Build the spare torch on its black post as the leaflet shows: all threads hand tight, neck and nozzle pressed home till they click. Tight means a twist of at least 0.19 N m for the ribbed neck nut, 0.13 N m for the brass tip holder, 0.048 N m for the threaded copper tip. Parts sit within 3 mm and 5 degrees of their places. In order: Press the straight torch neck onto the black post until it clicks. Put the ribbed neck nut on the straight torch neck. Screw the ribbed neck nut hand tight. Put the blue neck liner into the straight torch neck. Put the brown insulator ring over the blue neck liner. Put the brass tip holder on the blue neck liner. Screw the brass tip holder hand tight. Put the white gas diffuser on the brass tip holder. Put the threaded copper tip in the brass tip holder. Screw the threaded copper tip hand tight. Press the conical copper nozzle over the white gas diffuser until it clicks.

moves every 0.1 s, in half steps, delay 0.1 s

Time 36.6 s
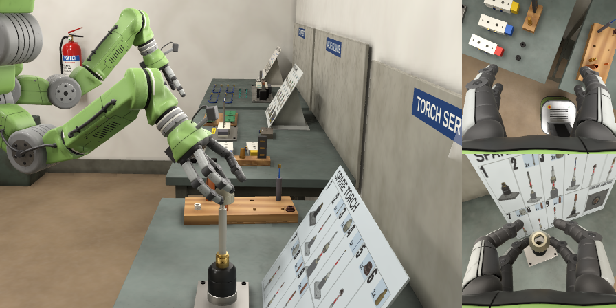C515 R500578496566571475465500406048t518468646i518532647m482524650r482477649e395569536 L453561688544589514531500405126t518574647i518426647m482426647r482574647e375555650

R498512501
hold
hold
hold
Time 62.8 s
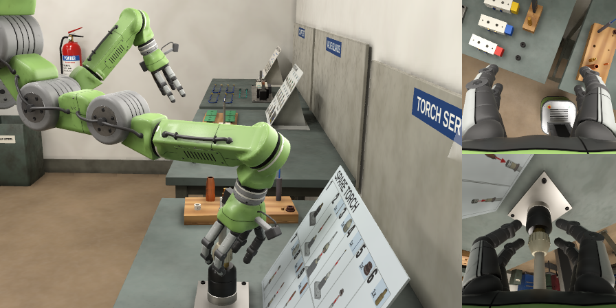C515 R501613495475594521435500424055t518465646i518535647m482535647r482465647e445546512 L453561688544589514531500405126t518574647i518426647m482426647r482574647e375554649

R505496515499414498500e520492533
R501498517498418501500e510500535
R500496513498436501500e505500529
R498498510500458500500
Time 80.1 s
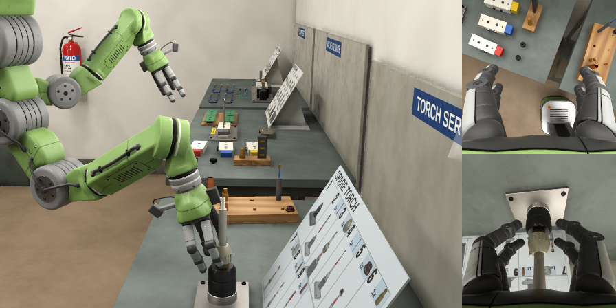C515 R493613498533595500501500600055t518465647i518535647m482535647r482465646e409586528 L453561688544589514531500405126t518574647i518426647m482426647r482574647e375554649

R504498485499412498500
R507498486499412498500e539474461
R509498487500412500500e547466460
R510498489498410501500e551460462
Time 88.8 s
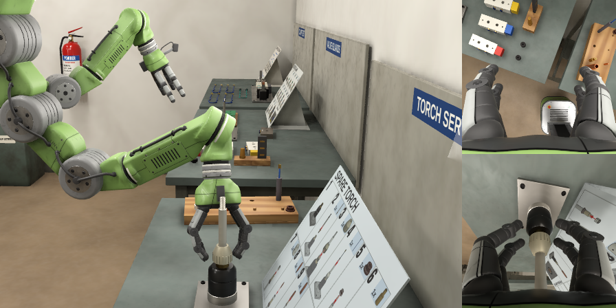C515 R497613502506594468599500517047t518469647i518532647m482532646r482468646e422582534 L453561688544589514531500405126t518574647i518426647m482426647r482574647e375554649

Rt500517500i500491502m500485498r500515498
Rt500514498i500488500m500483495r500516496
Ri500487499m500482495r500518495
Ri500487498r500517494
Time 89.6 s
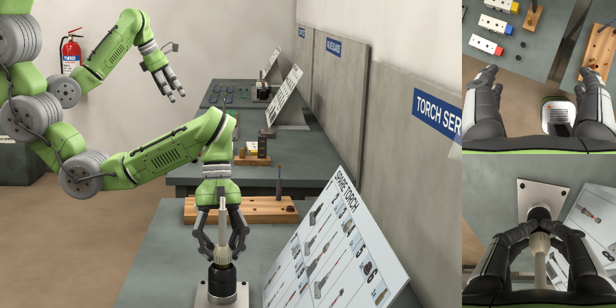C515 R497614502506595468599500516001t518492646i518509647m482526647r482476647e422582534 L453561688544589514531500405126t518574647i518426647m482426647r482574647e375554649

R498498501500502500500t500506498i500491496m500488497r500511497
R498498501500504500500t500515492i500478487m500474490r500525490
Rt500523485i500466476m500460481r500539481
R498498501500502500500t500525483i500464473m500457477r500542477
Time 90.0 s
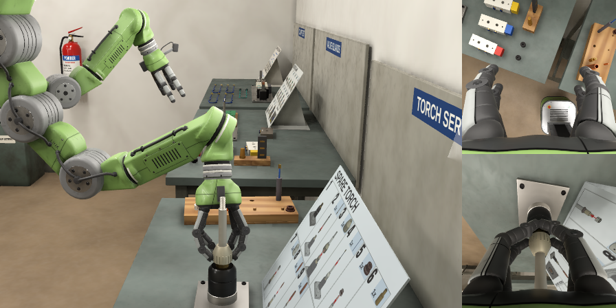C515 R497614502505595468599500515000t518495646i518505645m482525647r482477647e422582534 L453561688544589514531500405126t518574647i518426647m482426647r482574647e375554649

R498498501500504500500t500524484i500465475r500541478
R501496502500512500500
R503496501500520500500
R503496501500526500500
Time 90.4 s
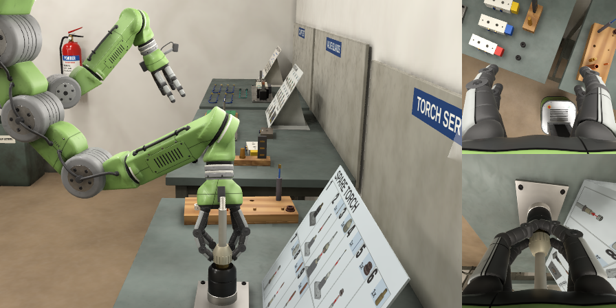C515 R497614502503595468600500509000t518496645i518505645m482524646r482477646e423581534 L453561688544589514531500405126t518574647i518426647m482426647r482574647e375554649

R503496501500528500500
R503496501500530500500m500459479
R503496501499532498500
R503496501499530498500
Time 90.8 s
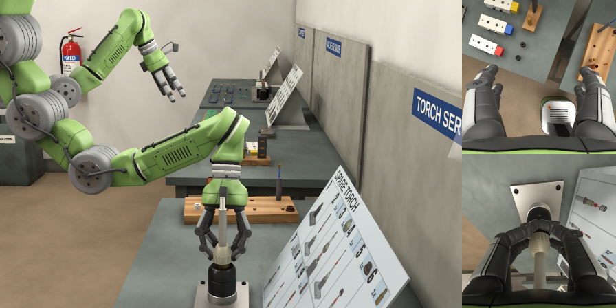C515 R498614502496595468599500489000t518496645i518505645m482523646r482478646e427579534 L453561688544589514531500405126t518574647i518426647m482426647r482574647e375554649

R502496499500524500500
R500496500500514500500
hold
hold
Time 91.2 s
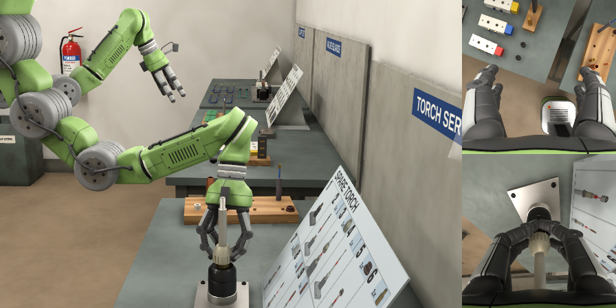C515 R499614502492595469597500476000t518496645i518505645m482523646r482478646e431577533 L453561688544589514531500405126t518574647i518426647m482426647r482574647e375554649

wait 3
Rm500494497r500506497
Rm500511500r500489500
hold
Rm500512500r500488500
Rm500511500r500488500
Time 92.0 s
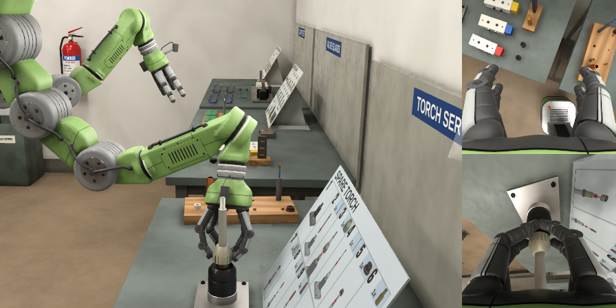C515 R499613502492595469597500476000t518496645i518505645m482529646r482472646e431577533 L453561688544589514531500405126t518574647i518426647m482426647r482574647e375554649

Rm500505500r500494500
Rm500501501r500498501
hold
Rr500502501
Rm500499500
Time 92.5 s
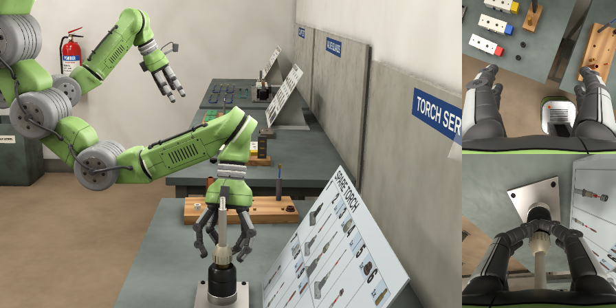C515 R499613502492595469597500475000t518496645i518505645m482537647r482463647e431577533 L453561688544589514531500405126t518574647i518426647m482426647r482574647e375554649

Rr500501500
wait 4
R497500499
hold
hold
hold
R496484502502490499500t500487502i500504499m500483500r500517500
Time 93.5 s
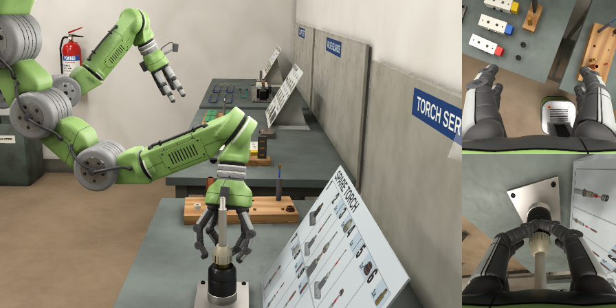C515 R499614502492595469597500475000t518496645i518505645m482536647r482464647e431577533 L453561688544589514531500405126t518574647i518426647m482426647r482574647e375554649

R494468501504478498500t500485502i500514502
R489446501509450500500i500514502
R484432499512426501500i500513502r500507499
R480426496514410502500m500497500
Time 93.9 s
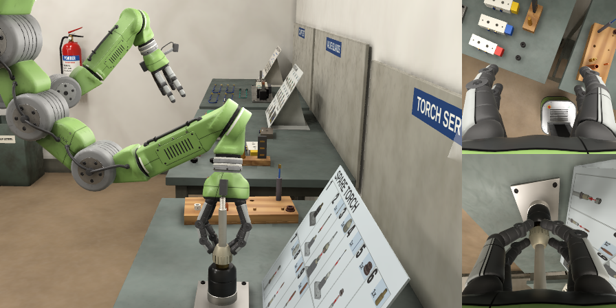C515 R498608502498596471600500492015t518483647i518513646m482522647r482478647e429577533 L453561688544589514531500405126t518574647i518426647m482426647r482574647e375554649

R479432492516404506500
R481438489516400510500
R486442489514400511500
R489444487513402514500
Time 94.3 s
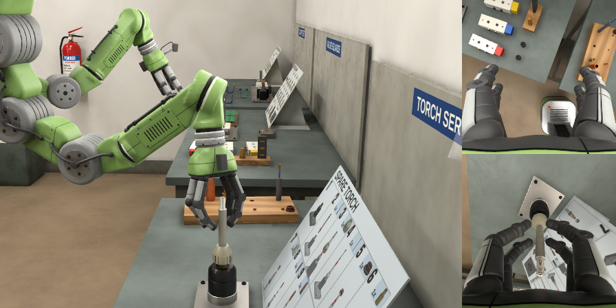C515 R495594501510598484583500556022t518481647i518519646m482519647r482481647e424571529 L453561688544589514531500405126t518574647i518426647m482426647r482574647e375554649

R491446486511404515500
R495446489507408514500
R499444498504414513500
R509444523502414513500
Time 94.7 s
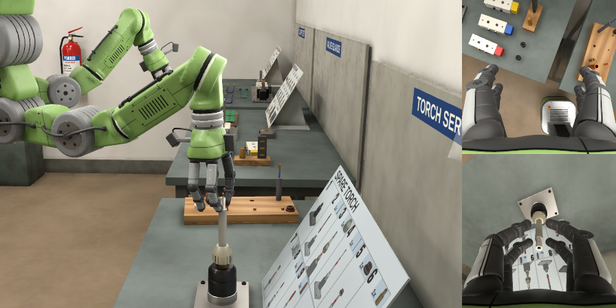C515 R493584499507600498530500596023t518481647i518519646m482519647r482481647e424554525 L453561688544589514531500405126t518574647i518426647m482426647r482574647e375554649

R519448553500410509500
R530458581498406505500
R537468600499404503500
R541478609500404500500
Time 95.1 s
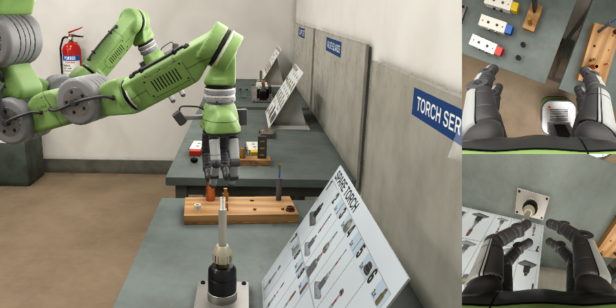C515 R497574508500600500467500594023t518481647i518519646m482519647r482481647e428538528 L453561688544589514531500405126t518574647i518426647m482426647r482574647e375554649

R543484613502408499500
R544490616502410499500
R547494617501412497500
R548500619501414497500
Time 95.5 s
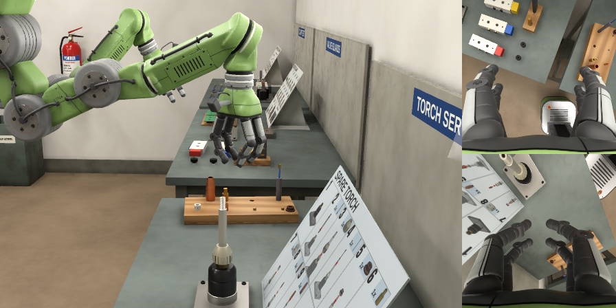C515 R506570531499600500416499554023t518481647i518519646m482519647r482481647e434532537 L453561689544589514531500405126t518574647i518426647m482426647r482574647e375554649

R547502622499416498500e546492555
R549504625497416499500e547494562
R548506628492416497500
R546508629488416493500
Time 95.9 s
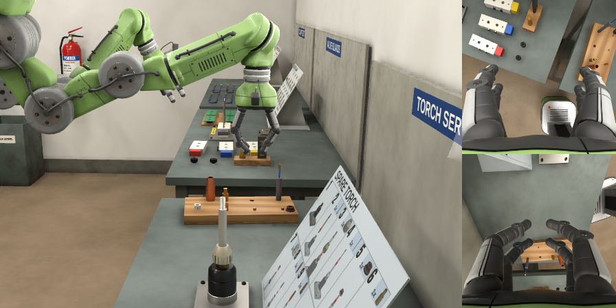C515 R516571556499600498400499496023t518481647i518519646m482519647r482481647e443529548 L453561688544589514531500405126t518574647i518426647m482426647r482574647e375555649

R544510630484416490500
R543514632482416486500
R541518633482416482500
R539524632485414478500
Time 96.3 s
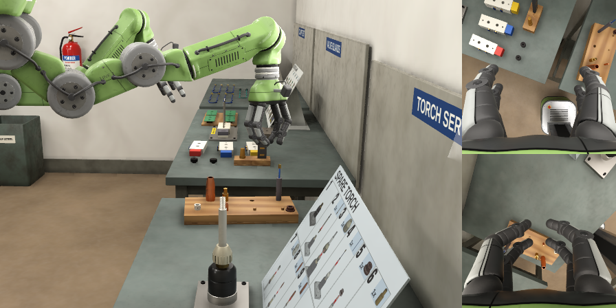C515 R526573582507599489420498440023t518481647i518519646m482519647r482481647e450525565 L453561689544589514531500405126t518574647i518426647m482426647r482574647e375555649

R538528630489412477500
R536534627492412473500
R532542622495410471500
R527552611500410471500
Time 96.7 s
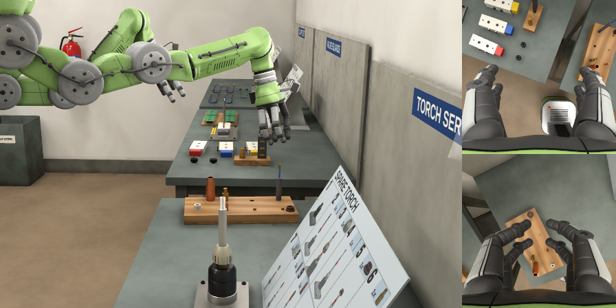C515 R535579609528596490469499405023t518481647i518519646m482519647r482481646e450526579 L453561689544589514531500405126t518574647i518426647m482426647r482574647e375555649

R522558598505414473500
R517560572507426477500
R510558544508440480500
R505546520507460488500
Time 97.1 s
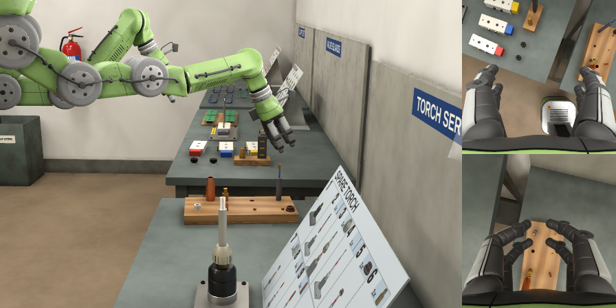C515 R540590631543590511527499404023t518481647i518519646m482519647r482481646e447535582 L453561689544589514531500405126t518574647i518426647m482426647r482574647e375555649

R502532504505476493500
R501512497505490496500
R497506495
hold
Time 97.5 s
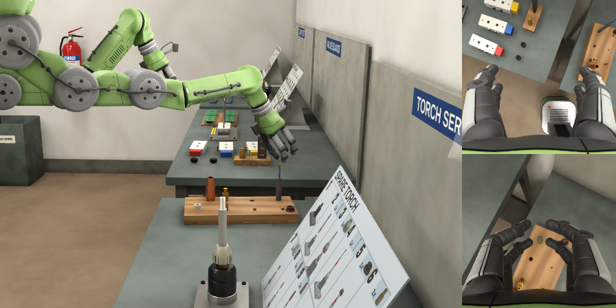C515 R541597634545586523547499412023t518481647i518519646m482519647r482481646e446542580 L453561689544589514531500405126t518574647i518426647m482426647r482574647e375555649

hold
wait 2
R498498496
R497498495
hold
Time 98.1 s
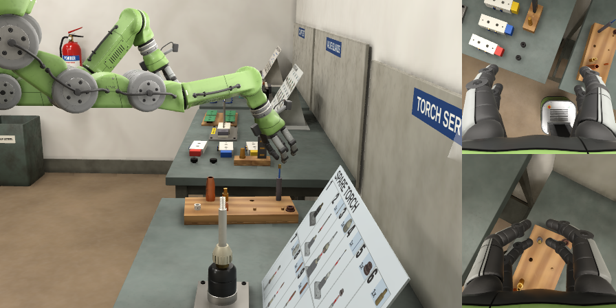C515 R541597634545586523546500411023t518481647i518519646m482519647r482481646e446543580 L453561689544589514531500405126t518574647i518426647m482426647r482574647e375555649

R498498496
hold
hold
R496504497e502486499
R496512497e502488499
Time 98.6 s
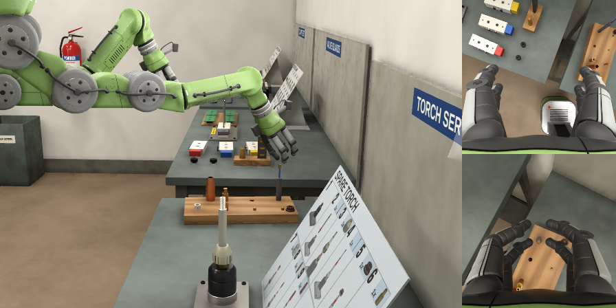C515 R541597634545586523546500411023t518481647i518519646m482519647r482481646e446543579 L453561689544589514531500405126t518574647i518426647m482426647r482574647e375555649

R495520498e503498501
R495528498500498500500
R496520497
R498512496
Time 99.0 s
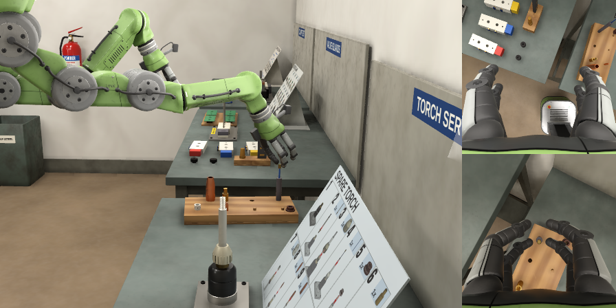C515 R540601634545586524547500412023t518481647i518519646m482519647r482481646e446542579 L453561689544589514531500405126t518574647i518426647m482426647r482574647e374554649

R496504497
hold
hold
hold
